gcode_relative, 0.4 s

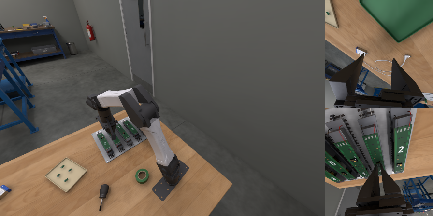R 452 -236 912, 26 -3 -97, 14 99 0, 9. L 350 315 985, 40 -10 -91, -38 89 -26, 75. Camera -101 -63 1507, 53 -57 -63, -73 -68 0

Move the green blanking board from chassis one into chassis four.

T1 G91 G1 X-0.1 Y0.0 Z-1.6 A0.1 B-0.2 C0.3 S5.7
